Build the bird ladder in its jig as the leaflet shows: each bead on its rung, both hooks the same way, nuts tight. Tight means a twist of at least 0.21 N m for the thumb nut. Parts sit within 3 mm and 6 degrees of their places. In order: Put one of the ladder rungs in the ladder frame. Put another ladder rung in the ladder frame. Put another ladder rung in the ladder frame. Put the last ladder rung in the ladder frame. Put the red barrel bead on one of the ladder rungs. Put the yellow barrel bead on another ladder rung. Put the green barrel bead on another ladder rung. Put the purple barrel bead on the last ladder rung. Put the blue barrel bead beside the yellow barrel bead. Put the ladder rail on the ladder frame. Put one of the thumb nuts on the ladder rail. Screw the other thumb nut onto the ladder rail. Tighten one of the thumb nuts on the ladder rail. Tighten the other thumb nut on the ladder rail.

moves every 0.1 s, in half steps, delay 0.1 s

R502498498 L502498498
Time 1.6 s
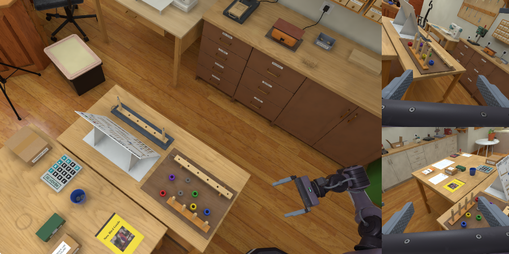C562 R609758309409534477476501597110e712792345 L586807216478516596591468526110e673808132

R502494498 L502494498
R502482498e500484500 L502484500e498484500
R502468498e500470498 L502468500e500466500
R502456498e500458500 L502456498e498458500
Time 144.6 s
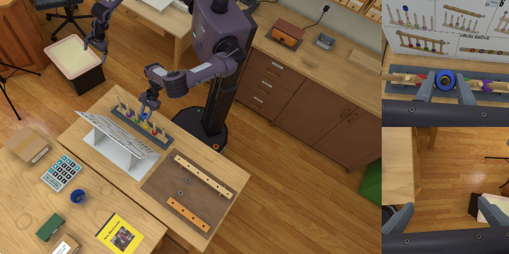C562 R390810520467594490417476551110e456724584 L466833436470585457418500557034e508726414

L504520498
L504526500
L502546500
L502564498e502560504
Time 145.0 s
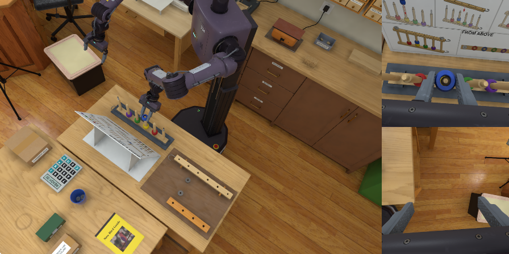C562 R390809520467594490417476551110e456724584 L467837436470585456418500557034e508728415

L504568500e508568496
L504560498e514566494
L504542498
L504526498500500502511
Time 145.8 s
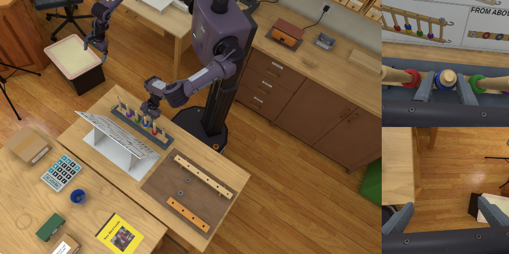C562 R390809520467594490417476551110e456724584 L466855436470585456418500557043e509745416

hold
hold
hold
L508484506
L514468514500500500503
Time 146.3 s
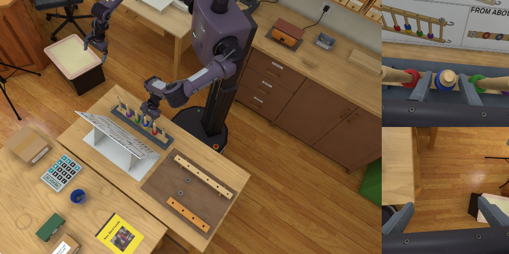C562 R390809520467594490417476551110e456724584 L466855436470585456418500557045e509745416

L521446527
L531430535
L541422533502500498500e490452504
L551428520e486428508
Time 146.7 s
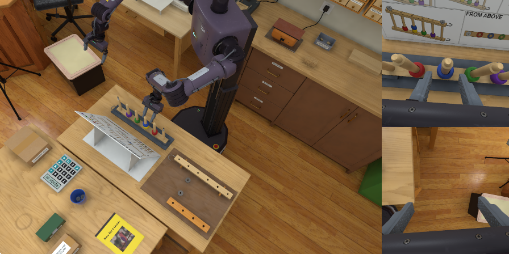C562 R390810520467594490417476551110e456724584 L472842442470585457418500557048e508737415

L571456486504500496500e505432484
L588484457508500492500e538456445
L596498441512500490500e569478414
L594500435512498492500e587488407
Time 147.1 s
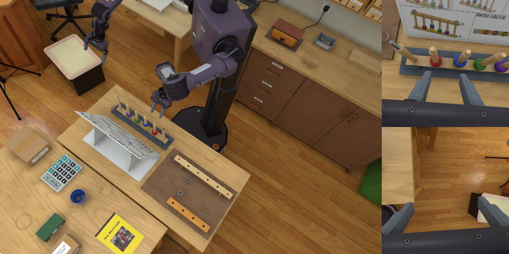C562 R390810520467594490417477551110e456724584 L487834439473588461418500557048e515726405

L592504435510492492500e603500414
L586504437510486492504e625514416
L572506440512476492500e635524427
L556508444510468494500e624532448
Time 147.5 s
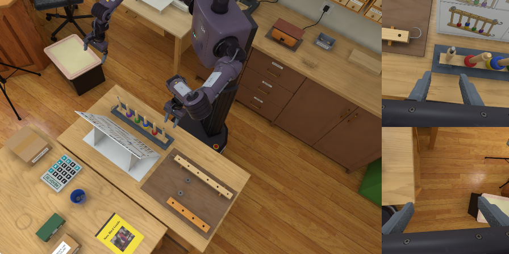C562 R390809519467594490417476551110e456724584 L504835426479592467415500553048e534727390

L548510446508464496500e601526469
L542510445508464496500
L536508449508466498500
L536506451508464498500
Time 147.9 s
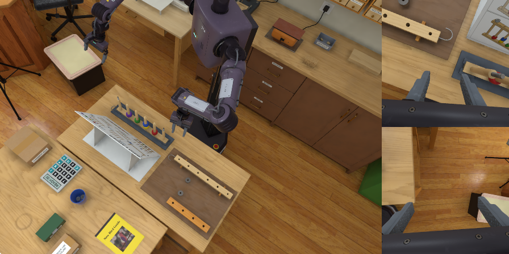C562 R391810520467594490417476551110e456724584 L515837413491595470404500529052e558732382

L540508453508464498500e568508496
L538508453510464498500
L540510451510464500500
L536508451508466502500
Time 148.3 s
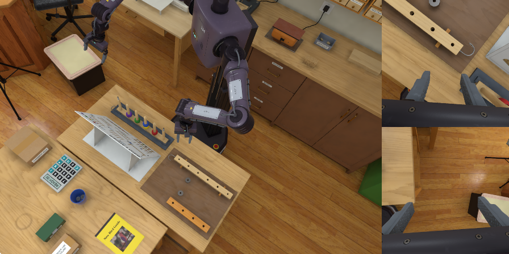C562 R390809519467594490417476551110e456724584 L523839402500597475400500502052e574733381

L536508451508466500500
L536508453508464500500
L536508453508464502500
L536508453508466504500
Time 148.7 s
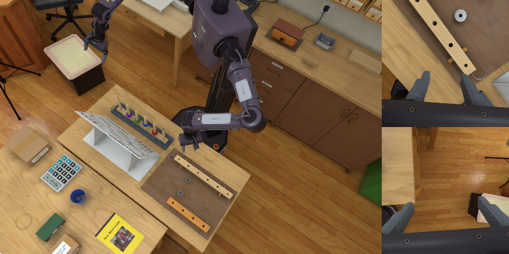C562 R390809519467594490417476551110e456724584 L532841390505598483404500472052e589732384

L536508453508466504500
L536508453508464504500
L534506453508464504500
L532506453508466504500
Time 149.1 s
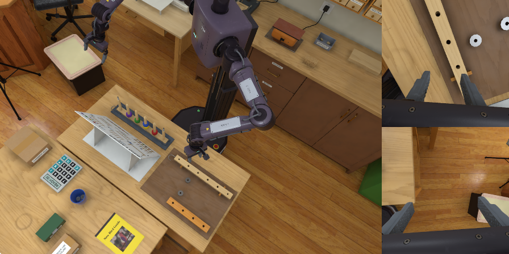C562 R391809519467594490417476551110e456724584 L538843380505599490413500450052e596732386

L534508453508466506500
L534508455506464506500
L532512457504466506500
L527518461504472506500
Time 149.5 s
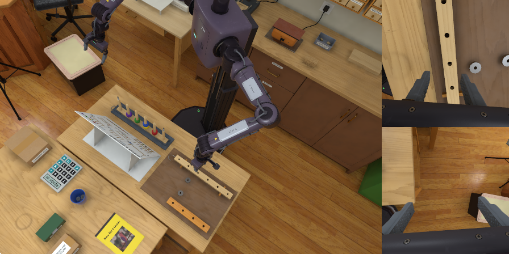C562 R390809519467594490417476551110e456724584 L545845370503600497430500429052e601731388

L519524475504482504500
L508526488502490502500
L504516498
hold
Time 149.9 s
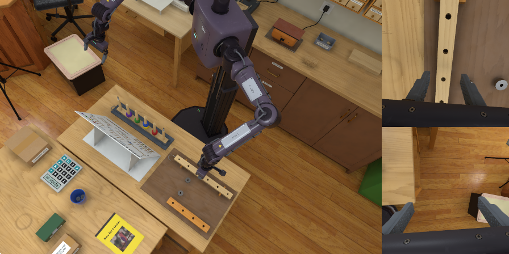C562 R391809519467594490417476551110e456724584 L549851363500600501442500419052e600732387

hold
hold
hold
hold
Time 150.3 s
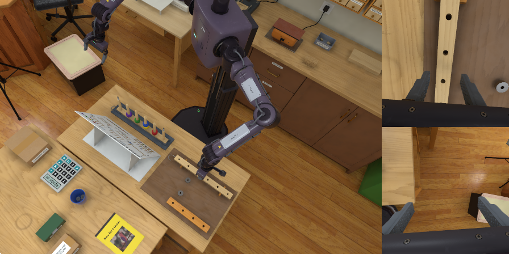C562 R391809519467594490417476551110e456724584 L549851363500600500442500419052e600732387

L500498504
L498498506
hold
hold
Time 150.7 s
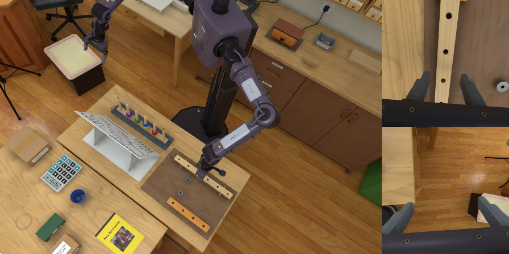C562 R391809519467594490417476551110e456724584 L549851364500600500442500419052e600732387

hold
L502506502
L504514502
L504526502
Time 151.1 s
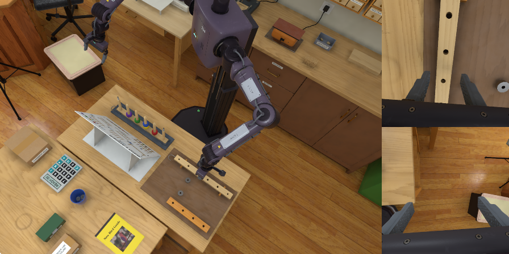C562 R391809519467594490417476551110e456724584 L549853364500600500442500419052e599732387

L506538502
L506544502
L506540500
L504530502
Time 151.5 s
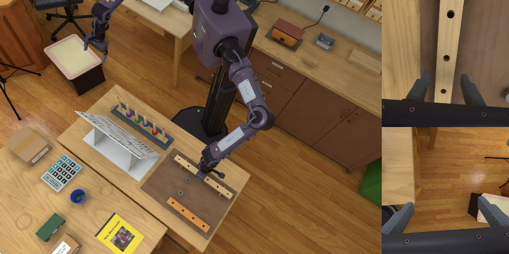C562 R390809519467594490417476551110e456724584 L550862363500600501442501419052e592734385

L502518502
L502506502
hold
hold
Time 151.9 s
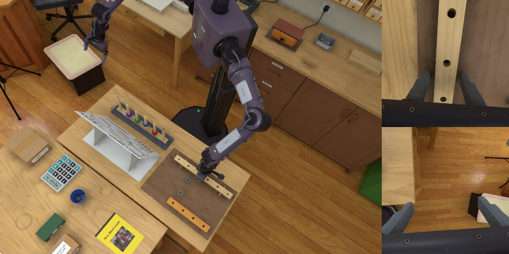C562 R391809519467594490417476551110e456724584 L550865363500600500442500419052e590735384

L502498502498500500460
L500498502500500500460
L500498504500500500460
hold
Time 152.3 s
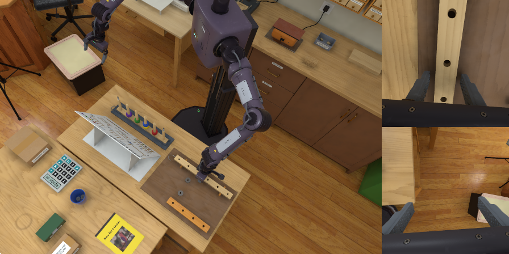C562 R391809519467594490417476551110e456724584 L550865363500600500442500419044e590735384

L502498502500500500460
L502498502500500500468
L502498502
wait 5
L502482502
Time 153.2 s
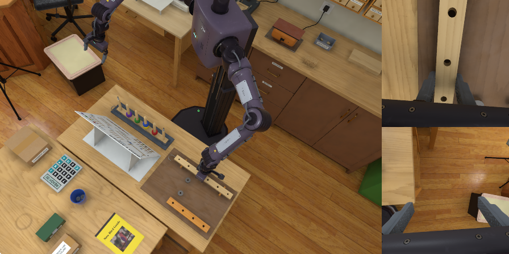C562 R391809519467594490417476551110e456724584 L550865363500600500442500419031e590735384

L500462504
L492438510496498502500
L481420517494498506500
L465414531490500508500
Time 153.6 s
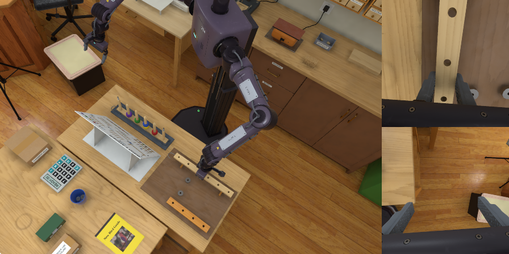C562 R391809519467594490417476551110e456724584 L549855364499600498442498418031e597733386

L451414540486500510500
L444414544484500511500
L442416544484500513500
L440422548486500512500
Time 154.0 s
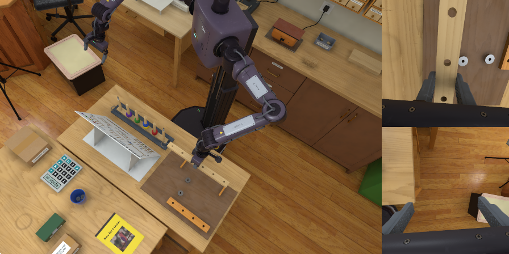C562 R391809519467594490417476551110e456724584 L538836373491599487443484419031e608730391

L436432554488500510500
L428452562490500506500
L422472569
L417486573
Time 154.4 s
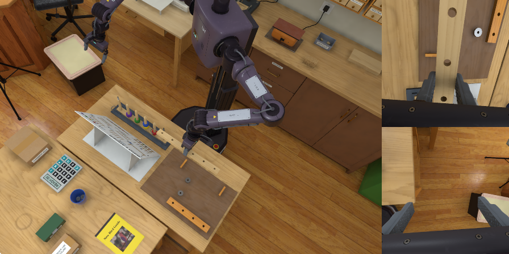C562 R391809519467594490417476551110e456724584 L523824385485597478445474421031e604730389

L417494573
L419498575502500500500
L421498575
L423498577504500498500e368508499
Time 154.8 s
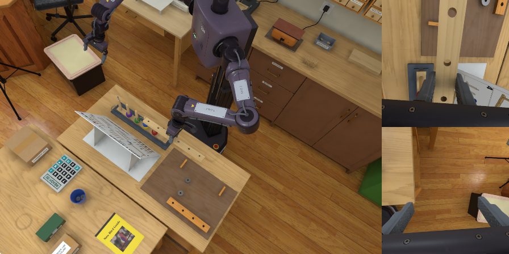C562 R390810519467594490417476551110e456724584 L504823400486597479445475421031e580732382

L421498577506500496500e368500509
L419498577508500494500e369486519
L421500577510500492500e371472534
L423498575512500492500e382464544
